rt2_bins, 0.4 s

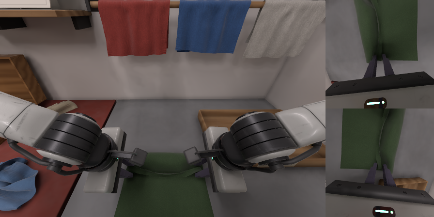R 365 -113 21, 32 11 -94, 95 1 32, 22. L 364 105 21, 32 -10 -94, -95 0 -32, 21. Base. Camera 157 0 412, 80 0 -60, 0 -100 0

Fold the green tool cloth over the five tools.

0 122 126 147 128 129 128 202 122 131 147 128 131 128 206 128 128 128
